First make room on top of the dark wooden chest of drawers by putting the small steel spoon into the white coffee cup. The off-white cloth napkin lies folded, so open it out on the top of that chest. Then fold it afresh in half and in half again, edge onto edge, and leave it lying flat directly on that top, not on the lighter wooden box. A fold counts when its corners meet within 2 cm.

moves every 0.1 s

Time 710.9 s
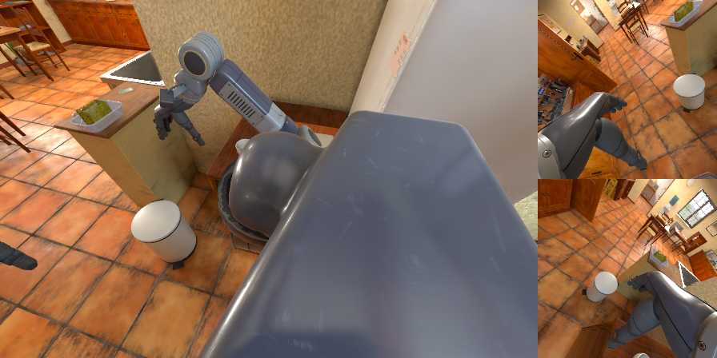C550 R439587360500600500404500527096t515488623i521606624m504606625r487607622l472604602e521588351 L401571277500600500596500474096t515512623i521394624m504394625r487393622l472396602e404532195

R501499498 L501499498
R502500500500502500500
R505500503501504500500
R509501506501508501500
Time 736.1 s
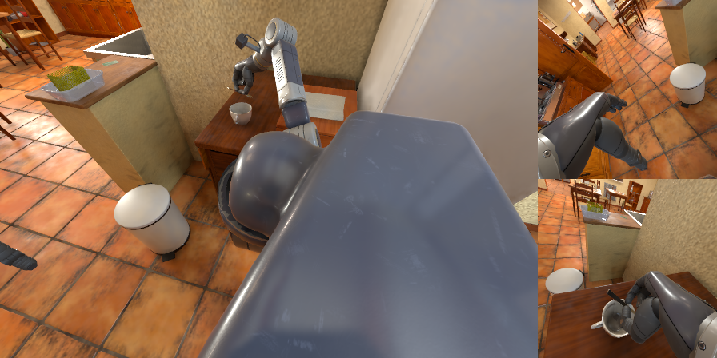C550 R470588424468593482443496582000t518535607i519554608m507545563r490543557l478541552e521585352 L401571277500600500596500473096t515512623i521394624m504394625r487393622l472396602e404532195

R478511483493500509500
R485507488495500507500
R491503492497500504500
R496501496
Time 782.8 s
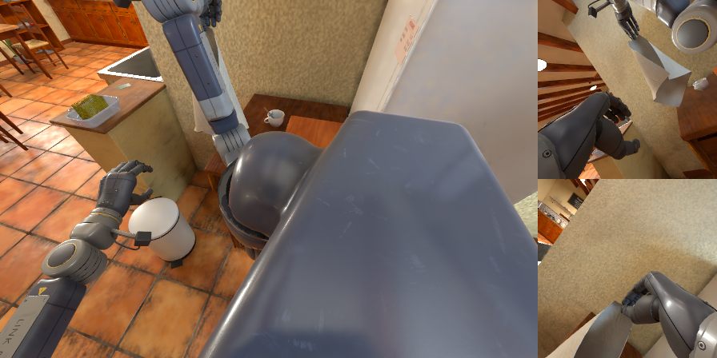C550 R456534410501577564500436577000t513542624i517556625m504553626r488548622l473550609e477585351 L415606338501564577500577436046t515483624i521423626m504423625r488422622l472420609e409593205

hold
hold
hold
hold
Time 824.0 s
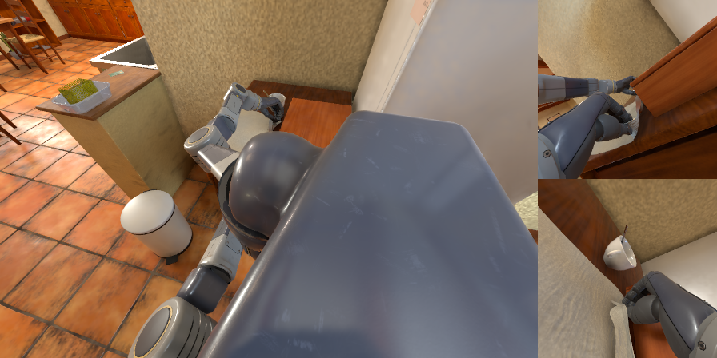C550 R506627444547588499553473580000t511544623i517558626m503551624r488548622l473550609e462583344 L492626378506573568494568427000t510456625i522447626m506446628r488453622l472452610e467591251

hold
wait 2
Rt507520490i503485494m501499498r499504500l498504501
Rt505498498i503500498m500509500r500511500l498512502
Rt504478501i503514499m500520501r499522501l499520501
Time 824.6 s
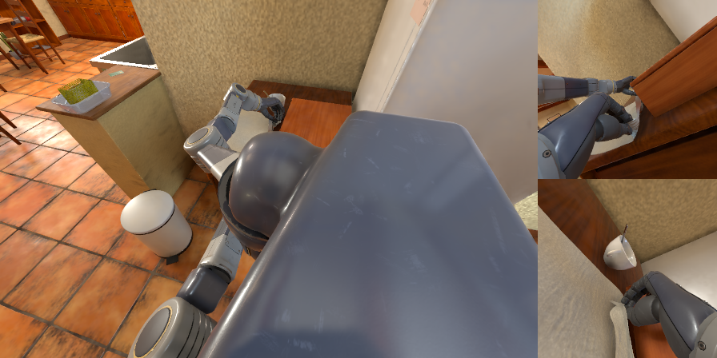C550 R506627444547588499553473580000t512542623i519558625m504556624r487555622l471558610e462583344 L492626378506573568493568427000t510456625i522448626m506445628r488453622l472452610e467591251

Rt504475502i502517500m500517502r500522500l501520500
Rt503476501i502517500m500514501r501514499
Rt501491500i501507500r501507499l501508499
Ri500501500
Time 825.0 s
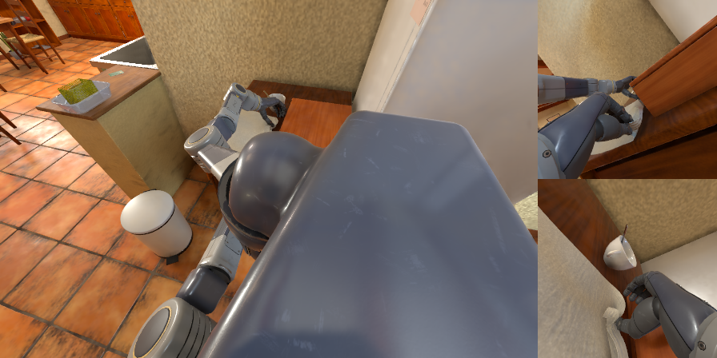C550 R506627444547588499553472580042t516518624i521576625m504573625r488574622l472576610e462583344 L492626378507573568493568427000t509456625i522449626m506445628r488453622l472452610e466591250

Rt499502500
hold
hold
hold
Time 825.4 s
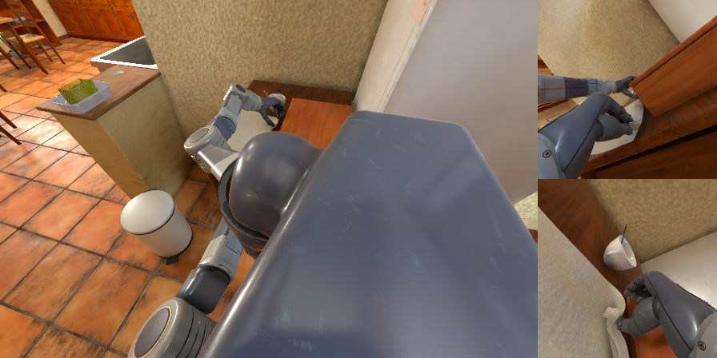C550 R506627444547588499553472580040t515519624i521574625m503574625r488575622l472577609e462583344 L492626378507573568493568427000t509456625i522449626m506445628r488453622l472452610e466591250

hold
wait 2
R500495499
R499490499
R498481499
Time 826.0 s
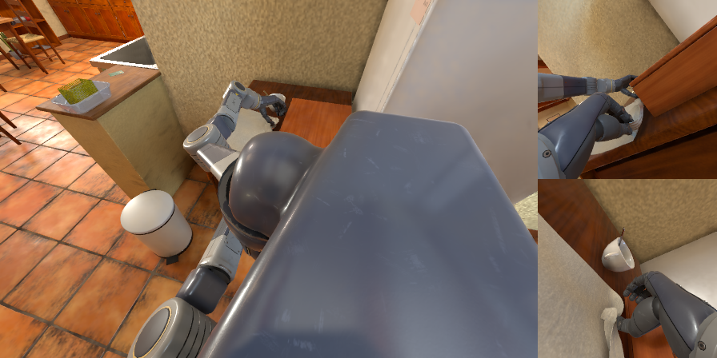C550 R506624444547588499553472580040t515520624i521574625m504574625r488575622l472577609e462582344 L492626378507573568493568427000t509456625i522449626m506445628r488453622l472452610e466591250

R496473498
R490466497500498504500
R485462496500495508500
R475465495500494512500e483470493
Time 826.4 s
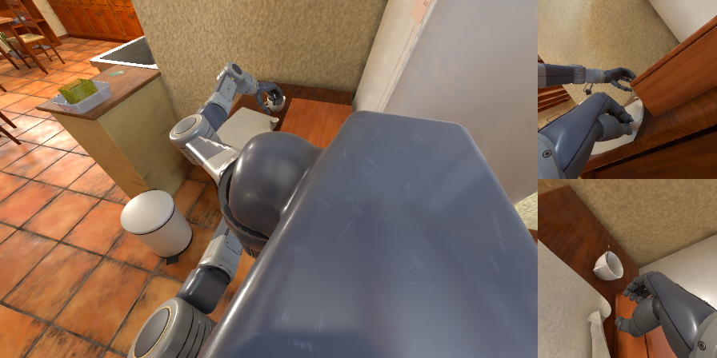C550 R500610444540592501551477583040t515520624i521574625m503574625r488575622l472577609e457575343 L492626378507573568493568427000t509456625i522449626m506445628r488453622l472452610e466591250

R466472493500493514500e483469493
R460485490499494514500e484477490
R456498489499495514500e487486490
R455505489498496513500e489491490
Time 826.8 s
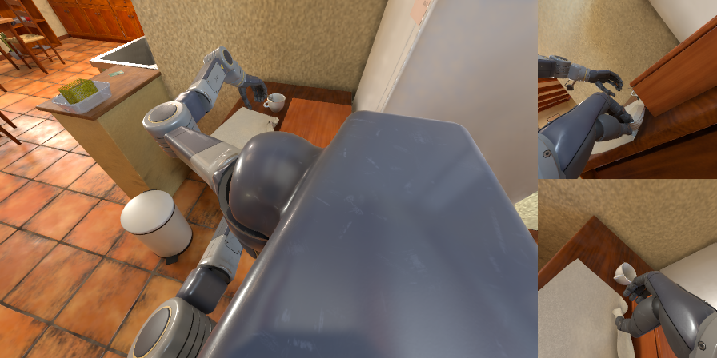C550 R480606440519598503547488587040t515520624i521574625m503574625r488575622l472577609e449564338 L492626378507573568493568427000t509456625i522449626m506445628r488453622l472452610e467591251

R455507489498496513500e490492491
R460506490498496512500e492493492
R467504491498497510500e495495494
R477503493499498507500e497497497
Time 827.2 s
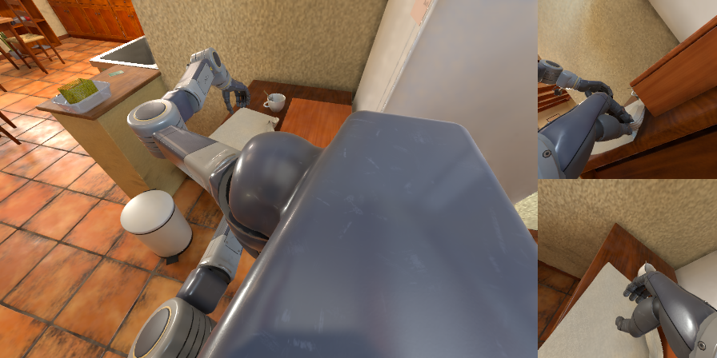C550 R463608437503600500544498590040t515520624i521574625m503574625r488575622l472577609e445561334 L492626378507573568493568427000t509456625i522449626m506445628r488453622l472452610e467591251

R486502495500498504500
R494500497500499502500
hold
hold
R501499498
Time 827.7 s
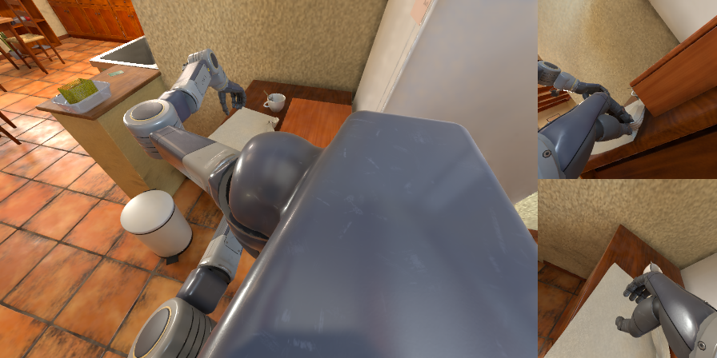C550 R460609436500600500543500590040t515520624i521574625m503574625r488575622l472577609e444560333 L492626378507573568493568427000t509456625i522449626m506445628r488453622l472452610e467591251

Rt500497500i500502500m501503500r500503500l500502500
R502502498t500489500i500511500m501511500r500511500l500511500
R503506497t500481500i500519500m500519500r500517500l500518498
R505513496t500477500i500522500m500522500r500518500l500519495
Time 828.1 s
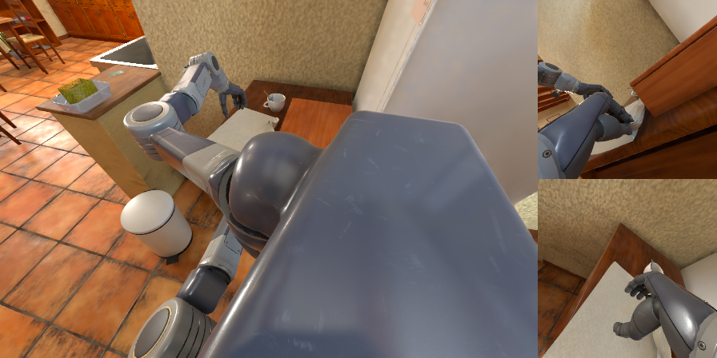C550 R461611436501600500543500590068t515506625i521589626m504589626r488588622l472592608e444561333 L492626378507573568493568427000t509456625i522449626m506445628r488453622l472452610e467591251

R506520496i500515500r500514500
R507525496r500510500
R506525496l500502499
R504523496m500501500e502510500
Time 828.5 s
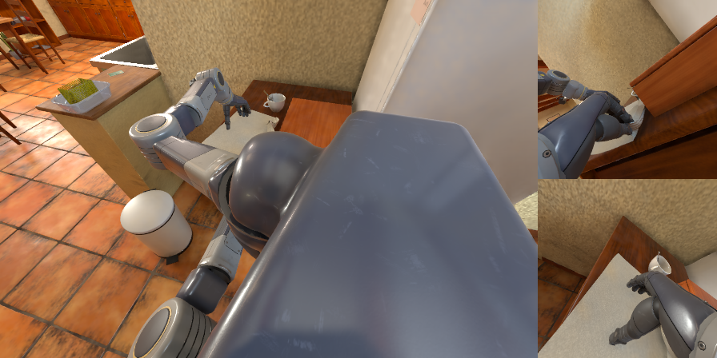C550 R463622435501600500543500590092t515493624i521600626m504600625r488601622l472600605e443567332 L492626378507573568493568427000t509456625i522449626m506445628r488453622l472452610e467591250

R502519497
R501513498
R502508498
R501503499
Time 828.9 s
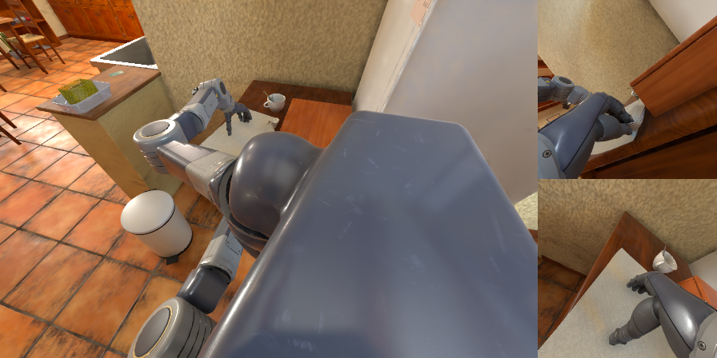C550 R463628434501600500543500590092t515493624i521600626m504600625r488601622l472600605e444570332 L492626378507573568493568427000t509456625i522449626m506445628r488453622l472452610e467591251

R501500499
hold
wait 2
R501500498
R500502498
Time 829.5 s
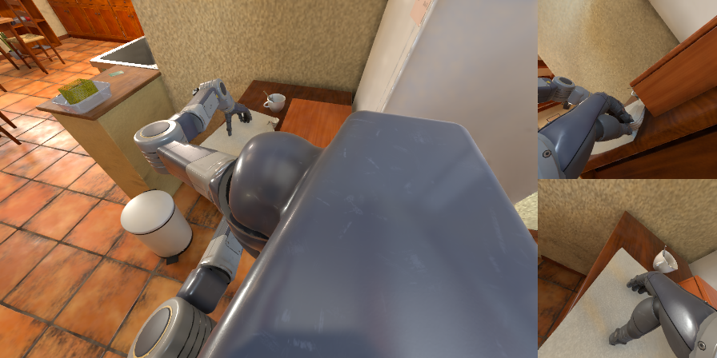C550 R463629434501600500543500590092t515493624i521600626m504600625r488601622l472600605e444571332 L492626378507573568493568427000t509456625i522449626m506445628r488453622l472452610e467591251

R500504499
R501504499
R501503498
R501504498
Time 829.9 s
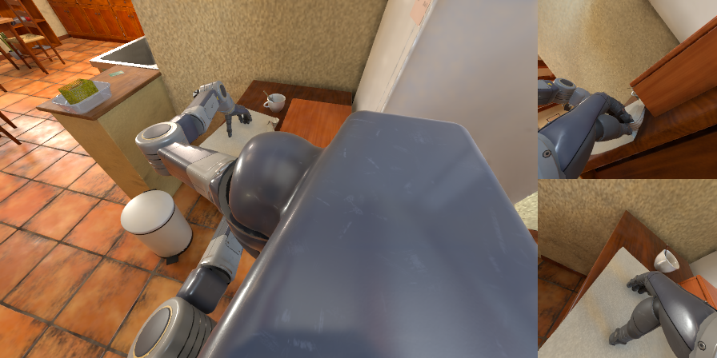C550 R463630435501600501543499590092t515493624i521600626m504600625r488601622l472600605e444572332 L492626378507573568493568427000t509456625i522449626m506445628r488453622l472452610e467591251

R501505498
R501499499500500500500
hold
hold
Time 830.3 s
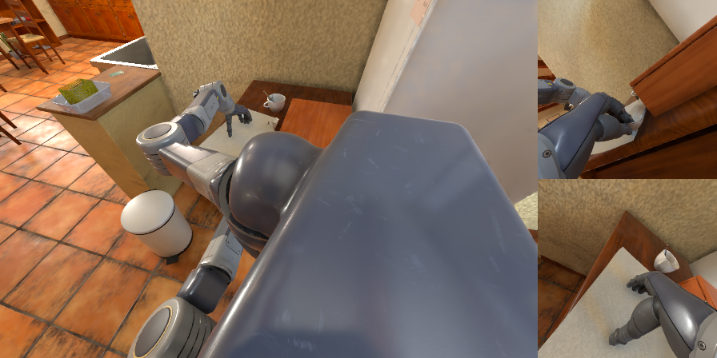C550 R463630435501600501543499590093t515492624i521600626m504600625r488601622l472600605e444572332 L492627378507573568493568427000t509456625i522449626m506445628r488453622l472452610e467591251

R500499497
Rt501501500
hold
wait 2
R498499498500500501500
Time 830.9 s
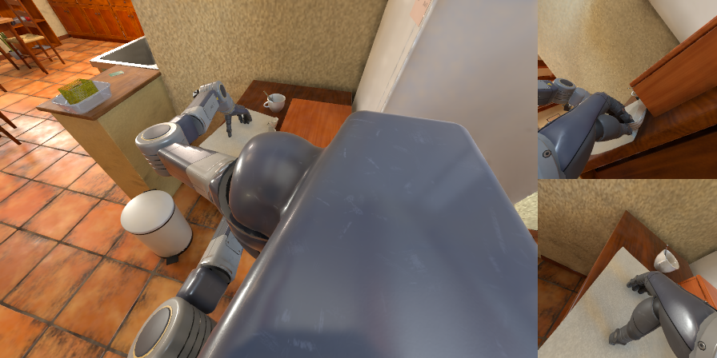C550 R463630434501600501543499590092t515493624i521600626m504601625r488601622l472600605e444572332 L492626378507573568493568427000t509456625i522449626m506445628r488453622l472452610e467591251

R495499497500499501500
R490500495500496501500
R487500494500495500500
R484500493500494500500m500499500
